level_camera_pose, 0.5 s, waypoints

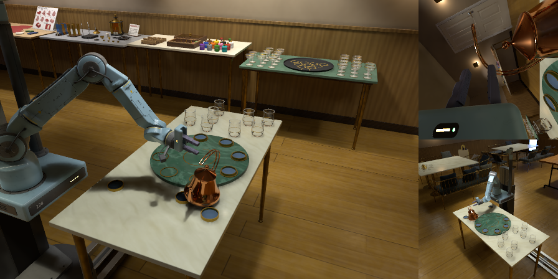R -49 621 1075, 84 17 -52, -7 97 21, 32. Base. Camera 827, 0 47 88, 100 0 0
R488655519584517448493597521032 B500500500

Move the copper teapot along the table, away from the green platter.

R501655509583517447493598520032
